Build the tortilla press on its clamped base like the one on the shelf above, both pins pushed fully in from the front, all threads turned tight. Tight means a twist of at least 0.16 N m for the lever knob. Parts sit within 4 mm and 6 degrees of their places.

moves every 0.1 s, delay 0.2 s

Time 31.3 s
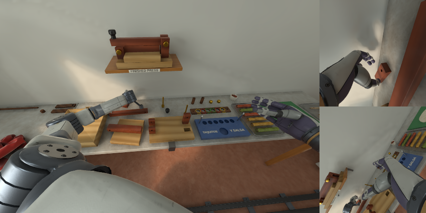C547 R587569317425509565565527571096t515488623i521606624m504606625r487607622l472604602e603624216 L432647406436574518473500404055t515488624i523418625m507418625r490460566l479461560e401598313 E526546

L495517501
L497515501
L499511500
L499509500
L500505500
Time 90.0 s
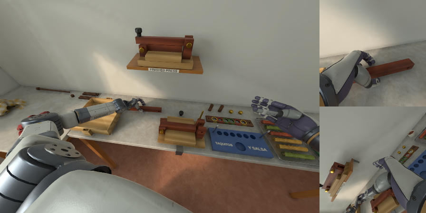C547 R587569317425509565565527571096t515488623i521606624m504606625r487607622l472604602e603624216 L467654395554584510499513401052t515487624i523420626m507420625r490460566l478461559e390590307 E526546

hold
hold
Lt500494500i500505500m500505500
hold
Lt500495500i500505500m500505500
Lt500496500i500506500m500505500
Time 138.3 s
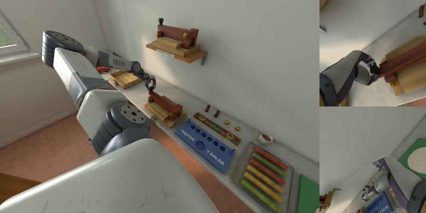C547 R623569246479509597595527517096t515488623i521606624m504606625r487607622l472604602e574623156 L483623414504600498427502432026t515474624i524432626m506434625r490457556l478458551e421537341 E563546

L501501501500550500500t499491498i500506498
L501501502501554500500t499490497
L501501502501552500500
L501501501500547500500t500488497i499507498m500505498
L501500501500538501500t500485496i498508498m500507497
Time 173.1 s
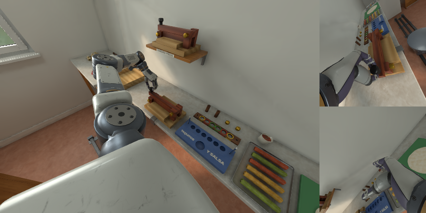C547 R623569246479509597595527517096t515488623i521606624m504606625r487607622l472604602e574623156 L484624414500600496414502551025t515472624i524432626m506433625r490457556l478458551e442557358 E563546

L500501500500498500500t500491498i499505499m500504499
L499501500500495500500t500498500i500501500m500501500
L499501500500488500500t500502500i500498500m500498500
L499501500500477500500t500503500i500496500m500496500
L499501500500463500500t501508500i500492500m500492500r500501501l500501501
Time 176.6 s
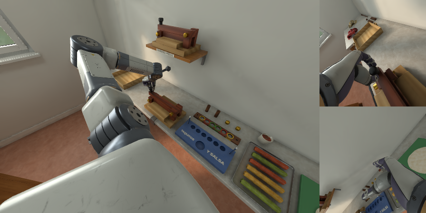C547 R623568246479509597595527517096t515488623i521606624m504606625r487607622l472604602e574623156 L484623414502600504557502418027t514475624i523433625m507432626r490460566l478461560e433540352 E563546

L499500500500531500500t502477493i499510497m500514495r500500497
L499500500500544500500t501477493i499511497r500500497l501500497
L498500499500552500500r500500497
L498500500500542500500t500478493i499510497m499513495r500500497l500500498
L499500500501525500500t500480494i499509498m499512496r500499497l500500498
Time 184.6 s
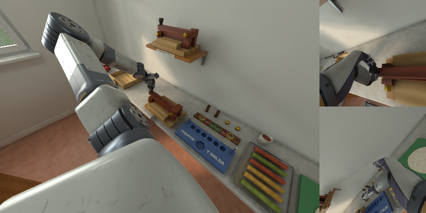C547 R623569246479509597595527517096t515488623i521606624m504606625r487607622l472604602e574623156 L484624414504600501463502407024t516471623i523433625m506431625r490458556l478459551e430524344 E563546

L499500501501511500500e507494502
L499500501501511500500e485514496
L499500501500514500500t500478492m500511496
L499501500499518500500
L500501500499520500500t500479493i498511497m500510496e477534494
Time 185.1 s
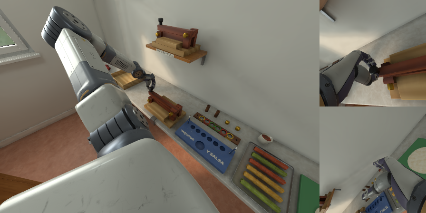C547 R623569246479509597595527517096t515488623i521606624m504606625r487607622l472604602e573623156 L483624414504600501448502415024t516471624i524433625m506432625r490457556l478459551e431523344 E563546

L501501500500520500500t499480494i498510497m500510497
L501501500500520500500
L501501500500520500500t499481494m500509497
L500501500500527501500t500482494i499509497
L500501501500539501500i499509498
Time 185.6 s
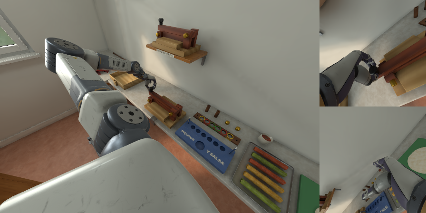C547 R623569246479509597595527517096t515488623i521606624m504606625r487607622l472604602e574623156 L484624414504600498423502436024t515472624i523433625m506431625r490457556l478459551e420539341 E563546

L500501501500548500500t500481494
L500501502500555500500t500480493i499510497m501510496
L501501502500555500500
L501501501500549500500
L501500500500538500500
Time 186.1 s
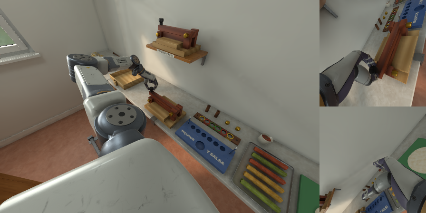C547 R623569246479509597595527517096t515488623i521606624m504606625r487607622l472604602e574623156 L484624414501600496401502514024t515472624i523434625m506431625r490457556l478459551e430554352 E563546

L499500500500525500500t501479493
L499500500500514501500
L499500499500506501500
Lt501479493i499510497m499511496
hold
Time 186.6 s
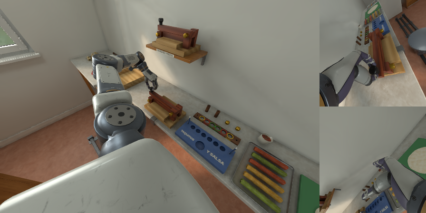C547 R623569246479509597595527517096t515488623i521606624m504606625r487607622l472604602e574623156 L484624415500600496414502551024t515472624i524433625m507431625r490457556l478459551e441557358 E563546

hold
L500500500500496500500t501487496i499506498m500507498
L500500500500490500500t500498500i500501500m500501500
L499500500500479500500t500502500i500498500m500498500
L499501500500468500500t500503500i500496500m500496500
L499501500500456500500t501508500i500492500m500493500r500501501l500501501
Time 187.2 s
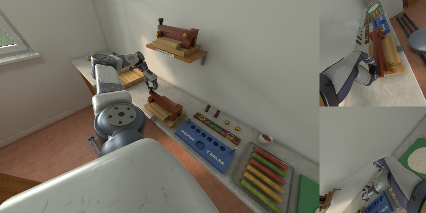C547 R623569246479509597595527517096t515488623i521606624m504606625r487607622l472604602e574623156 L484624414500600496410502544026t515473624i524433625m506430625r490457556l478459551e438556356 E563546

L499501499500447500500t501509500i499492500m500493500r500503503l500501504
L499500499501445500500t500506500i500495500m500497500r500502506l500501503
L500499498501448500500l501501506
L501498499501458499500r500500503l501501504
L501499499501469499500r500500502l501501504
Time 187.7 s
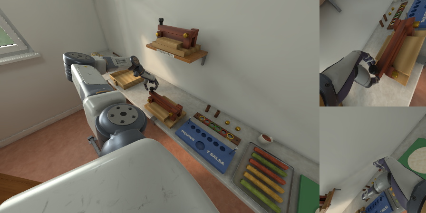C547 R623569246479509597595527517096t515488623i521606624m504606625r487607622l472604602e574623156 L483625414502600496403501474044t515482624i524424625m506422625r490460559l478460554e423550345 E563546

L501500500500477499500r500500502
L500501500500481500500r500500502l500500501
L500500500500481500500r500500502
L500500500500481500500t500500501r500500502e521468506
L501500500500482500500e524469507
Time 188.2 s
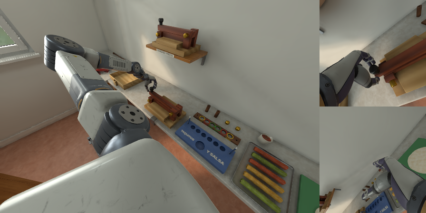C547 R623569246479509597595527517096t515488623i521606624m504606625r487607622l472604602e574623156 L484624414504600499430502429044t515482624i524424625m506423625r490460564l479461559e421536342 E563546

L501500500500484500500
L501500499499486499500
L500501499499486499500
L500500500500486500500
L499500501501486500500
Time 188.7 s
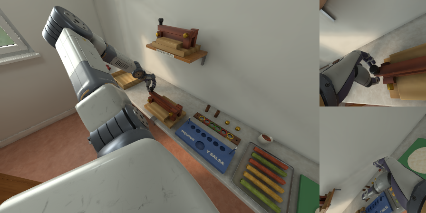C547 R623569246480509597595527517096t515488623i521606624m504606625r487607622l472604602e574623156 L484624414504600500453502412044t515482625i524424625m506423625r490460566l479461559e432522345 E563546

L500500500500486500500
L500500501500486500500
L501500500500486500500
L500501500500476500500
L501501500500459500500t500498500
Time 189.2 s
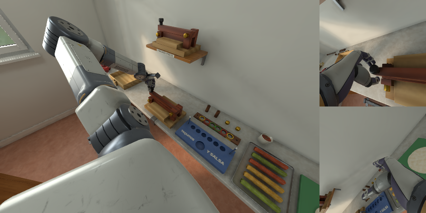C547 R623569246479509597595527517096t515488623i521606624m504606625r487607622l472604602e574623156 L484624414504600501475502403044t515482625i524424625m506423625r490460566l479461559e427528343 E563546

L502500500500451500500t500489500i500511501m500511501
L502500500500454501500t500494499i499502500m500502500
L501500500500466501500t501482496i499509499m500508498r500500498l500500498
L500500500500478501500t500498499i499503499m500502499r499500500l501500500
L499500500500491500500t501487497i499510499m500509498r500500499l500500499
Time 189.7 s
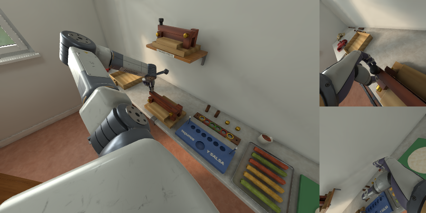C547 R623569246479509597595527517096t515488623i521606624m504606625r487607622l472604602e574623156 L484624414503600503542502409031t515474624i524429625m506428625r490460566l479461559e431539350 E563546

L499500499499502500500t504475491i498515496m500514495r500500497l500499498
L499500499500515500500t505467486i498518495m500517494l501500497
L500500500500527500500t505468487i498517495m500515495r500500497l501499498
L499500500500540500500t504470488r500500497l501499498
L499501500499551500500t503473489i498516495m499513495l500500498
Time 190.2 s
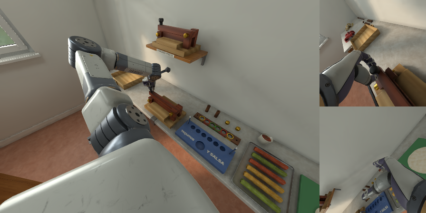C547 R623569246479509597595527517096t515488623i521606624m504606625r487607622l472604602e574623156 L484624414502600504542502409024t515471623i524432625m506432624r490460562l479461556e430537349 E563546

L499500500500546500500t502476492i498513496m499511496r500500497l500500498
L499500500500531500500t502480494i498512497m500509497l500500498
L500501500500518499500t501483495i498510497m500508497r500499497l500499498
L500501500500513499500t501485496i499509498m500507498l500499498
L500501500500512500500t501486496i499508498m500506498
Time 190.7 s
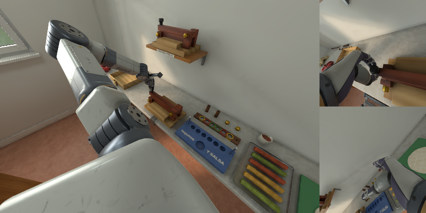C547 R623569246479509597595527517096t515488623i521606624m504606625r487607622l472604602e574623156 L484624414503600501478502403025t516472624i524432625m506432625r490460559l479460553e427528344 E563546

L500501499500513500500t501485496r500499499l500499499
L500501499499513500500t501484496i499509498m500507498
L500501500500512500500t501482494i498510497m500508497r499498499
L499500501500512500500i498511497e503498501
L499500501500513500500
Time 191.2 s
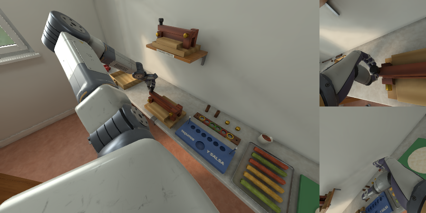C547 R623569246479509597595527517096t515488623i521606624m504606625r487607622l472604602e574623156 L484624414504600500459502409025t516472624i524431625m506432625r490459556l478458551e430524344 E563546

L499500501500516500500t501480494i499512497m500509497
L500501500500518500500t501479493
L500501500500519500500e479533494
L501501500500520500500
L501501500500520500500t501480494
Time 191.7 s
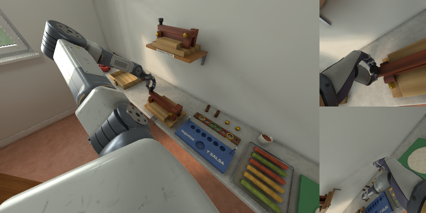C547 R623569246479509597595527517096t515488623i521606624m504606625r487607622l472604602e574623156 L484624414504600499438502421025t516472624i524432625m506432625r490457556l478458551e424531342 E563546

L501501500500521500500
L499501500500530501500
L499501500500540501500t502481494i498511497
L500501501500549500500
L501501501500554500500t501482494i498510497m500508497
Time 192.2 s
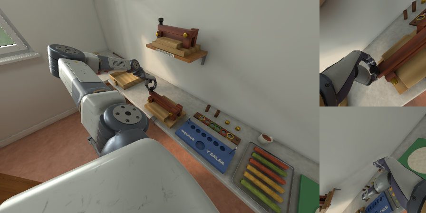C547 R623569246479509597595527517096t515488623i521606624m504606625r487607622l472604602e574623156 L484624414503600497410501456025t515472624i524432625m506432625r490457556l478458551e421548344 E563546

L501501501500553500500
L500500501500547500500
L500500501500536500500t501480493i499511497m500509497
L500500500500523500500t501478493i499512497
Lt501489497i499506499m500505499
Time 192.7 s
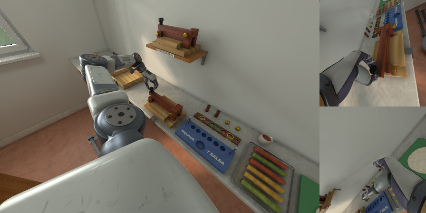C547 R623569246479509597595527517096t515488623i521606624m504606625r487607622l472604602e574623156 L484624414501600496405502531025t516472624i523432625m506432625r490457556l478458551e435555354 E563546

L499500499500499501500t500501500i499500500m500501500
L499501499500487501500t500502500i499498500m500498500
L499501499500474501500t500504500i500496500m500496500
L498501500500461500500t500508500i500492500m500492500r500501502l500501501
L498500499500449500500t500509500r501503503l501502505
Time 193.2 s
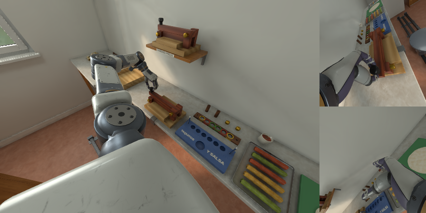C547 R623569246479509597595527517096t515488623i521606624m504606625r487607622l472604602e574623156 L484624414500600496410502544028t515474624i523430625m506431625r490457556l478458551e439556357 E563546

L499499499500444500500t500506500i500497500m500497500r500502506l500501503
L500499498501447499500r500501504l501502503
L501499499501452499500l501502503
L501500499501464499500r500500502e496466490
L501500500500475500500r500500502
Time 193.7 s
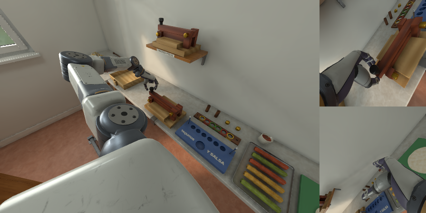C547 R623568246479509597595527517096t515488623i521606624m504606625r487607622l472604602e574623156 L484624414503600497409501459044t515483624i523423625m506424625r490460562l478461555e420545343 E563546

L500500500500481500500r500500502l500500502e507476500
L500500500500483500500r500500502
L500500500500483500500r500500502e510479502
L500500500500483500500l500499501e514477504
L501500500500483500500e518475505
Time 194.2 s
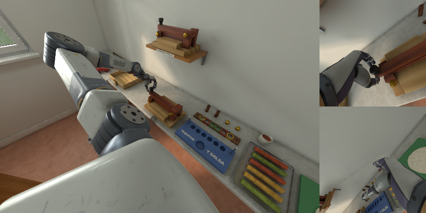C547 R623569246479509597595527517096t515488623i521606624m504606625r487607622l472604602e574623156 L484624414504600499431502427044t515483624i523423625m506424625r490460564l479462559e422534342 E563546

L501500499500484500500e518478505
L501500499500484499500
L501500500500483499500
L500500501500483500500
L500500501500483500500
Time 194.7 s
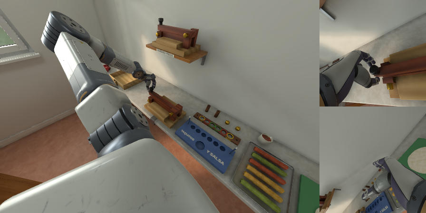C547 R623569246479509597595527517096t515488623i521606624m504606625r487607622l472604602e574623156 L484624414504600500454502411044t515483624i523423625m506424625r490460566l478461560e429525344 E563546

L500500501500484500500
L501500500500484500500
L501500500500479500500
L501500500500464500500
L501500500500451500500t500492500i500508500m500508500
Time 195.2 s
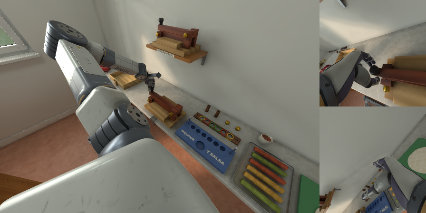C547 R623569246479509597595527517096t515488623i521606624m504606625r487607622l472604602e574623156 L484624414504600501483502401044t515483624i523423625m506424625r490460566l478461560e426531344 E563546

L501500500500451500500t500488500i500512500m500512500
L501500500500460501500i500512500m500512500
L501500500500474501500t500492500i500506500m500502500
L501501499500485501500t502493498i500503499m500504498
L500501499500493500500t504479494i499510497m499511495r500499498l501500498
